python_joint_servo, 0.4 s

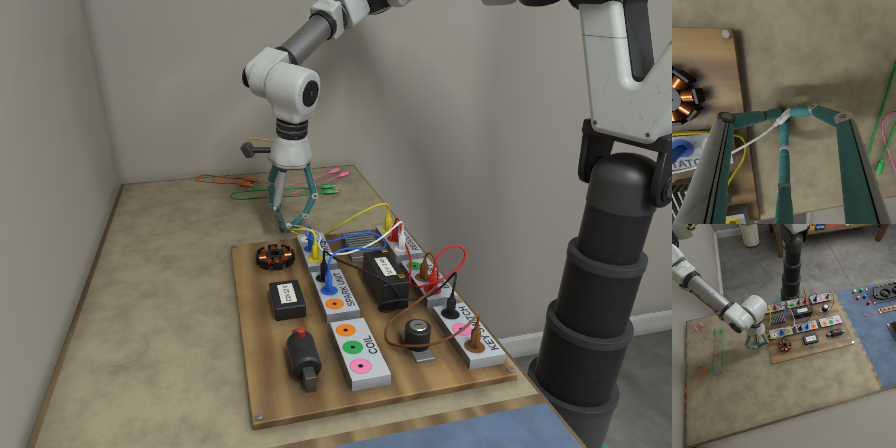R joints 53 84 -79 105 -111 68 -14, 371 -476 4, 3 -15 -99, -76 -64 7, 14, tips 0 -11 199, 14 9 198, -10 7 200. Torso joints 466. Base. Camera 785 384 474, -48 -76 -44, -85 53 0
arm.servo_j([0.928, 1.466, -1.387, 1.828, -1.929, 1.182, -0.241])
arm.gripper.move(0.014)
arm.move_thumb(0.000, -0.011, 0.199)
arm.move_index(0.014, 0.009, 0.198)
arm.move_middle(-0.010, 0.007, 0.200)
torso.move(0.466)
base.move(0.000, 0.000, 0.000)

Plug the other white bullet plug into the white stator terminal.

arm.servo_j([0.943, 1.487, -1.371, 1.854, -1.910, 1.212, -0.248])
arm.gripper.move(0.000)
arm.move_thumb(0.000, -0.008, 0.199)
arm.move_index(0.015, 0.007, 0.199)
arm.move_middle(-0.008, 0.004, 0.199)
